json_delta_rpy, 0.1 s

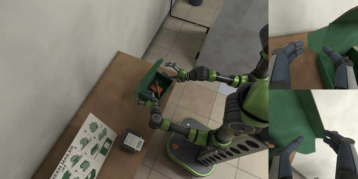R 503 -63 1034, 99 13 -1, 5 -31 95, 53, tips 0 -35 145, 12 35 147, -12 35 147. L 544 170 977, 91 -27 -31, -29 -96 -1, 52, tips 0 35 146, 12 -34 146, -12 -35 147. Base. Camera 254 632 2043, 29 -38 -88, -81 -58 -1

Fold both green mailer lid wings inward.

{"right": {"position": {"x": 3.5, "y": -8.9, "z": -6.3}, "rotation": {"roll": 5.8, "pitch": 3.3, "yaw": -0.9}, "grip": 0.41}}
